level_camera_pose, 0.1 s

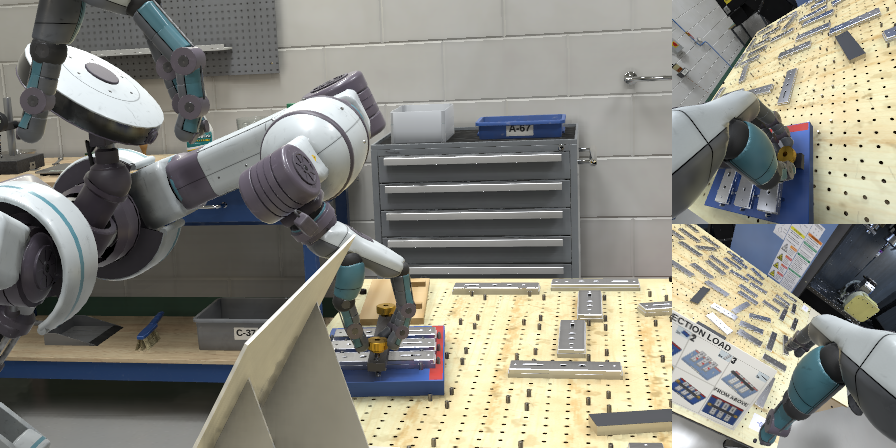R -191 78 903, 0 100 0, 98 0 -22, 119, tips 21 -14 152, 30 130 154, 6 130 155. L 29 441 1441, 0 100 1, -94 0 -34, 19, tips 21 -37 153, 34 -78 154, 9 -75 154. Camera 521, -1 19 98, 100 6 0
R452520476500600500598500478119t500500500i500500500m500500500 L507610610500600501406500466019t500500500i500500500m500500500

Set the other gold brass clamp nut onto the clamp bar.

R452519476500600500598500478119 L508610611500600500406500466004t503477493i498513496m499508496
